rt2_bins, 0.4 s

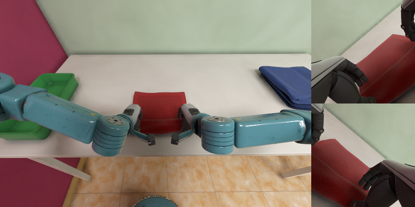R 433 -105 864, 17 9 -98, 99 0 17, 36, tips 15 21 125, 21 73 125, 4 73 125. L 431 67 864, 17 -8 -98, -99 0 -17, 36, tips 15 -21 124, 21 -72 126, 4 -73 125. Base. Head 0 50. Camera 172 0 1292, 64 0 -77, 0 -100 0

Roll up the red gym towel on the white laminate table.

0 122 128 125 128 116 128 127 128 123 128 128 133 128 128 133 128 120 128 125 128 116 128 126 128 132 128 128 124 128 128 124 128 128 128 128 128 128
